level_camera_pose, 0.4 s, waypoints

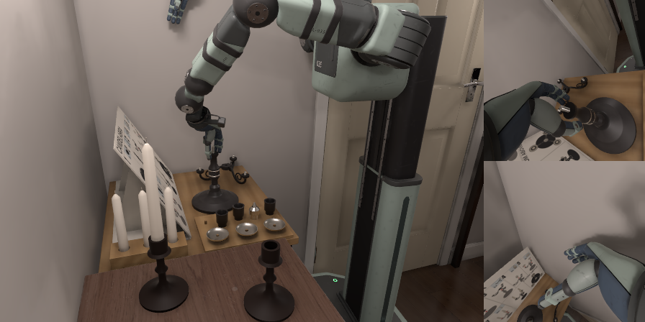R -196 -24 1072, -25 89 -39, -36 28 89, 81, tips 13 -10 103, 18 89 104, 3 90 105, -11 90 102. L -85 350 925, 1 100 1, -33 1 -94, 44, tips 13 -11 104, 20 -67 106, 5 -68 106, -8 -34 54. Base. Camera 515, 0 38 93, 100 1 0
R451494518475589461464528589081t500500500i500500500m500500500r500500500 L479588481501600501467501406044t500500500i500500500m500500500r500500500 B500500500

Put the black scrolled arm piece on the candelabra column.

L479580482501600501469501405050t500503500i500497500m500497500r500500501
